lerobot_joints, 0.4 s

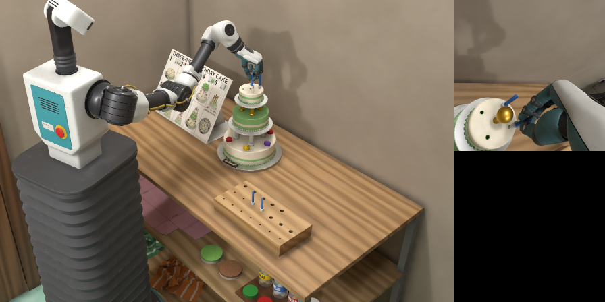R joints 64 -4 57 -35 -97 48, 655 -280 385, 1 -2 -100, 56 -83 2, 0, tips 15 39 125, 25 51 126, 6 51 125, -10 41 61, -21 40 55. Torso joints 446. Base. Camera -1126 -1283 1443, 70 44 -57, 53 -85 0
{"j1.pos": 63.9, "j2.pos": -4.3, "j3.pos": 57.1, "j4.pos": -34.7, "j5.pos": -97.4, "j6.pos": 47.6, "grip.pos": 0, "thumb_x.pos": 14.9, "thumb_y.pos": 38.8, "thumb_z.pos": 124.6, "index_x.pos": 24.5, "index_y.pos": 51.3, "index_z.pos": 125.7, "middle_x.pos": 6.3, "middle_y.pos": 51.4, "middle_z.pos": 125.4, "ring_x.pos": -10.3, "ring_y.pos": 41.0, "ring_z.pos": 60.8, "little_x.pos": -21.4, "little_y.pos": 40.2, "little_z.pos": 54.8, "t1.pos": 446.4, "forward.pos": 0.0, "left.pos": 0.0, "turn_left.pos": 0.0}

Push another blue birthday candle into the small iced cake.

{"j1.pos": 62.8, "j2.pos": -4.4, "j3.pos": 57.5, "j4.pos": -35.1, "j5.pos": -96.5, "j6.pos": 48.0, "grip.pos": 0, "thumb_x.pos": 15.0, "thumb_y.pos": 43.7, "thumb_z.pos": 123.2, "index_x.pos": 23.5, "index_y.pos": 48.3, "index_z.pos": 124.6, "middle_x.pos": 6.1, "middle_y.pos": 48.7, "middle_z.pos": 124.2, "ring_x.pos": -10.0, "ring_y.pos": 40.9, "ring_z.pos": 60.9, "little_x.pos": -21.0, "little_y.pos": 40.2, "little_z.pos": 54.7, "t1.pos": 446.4, "forward.pos": 0.0, "left.pos": 0.0, "turn_left.pos": 0.0}
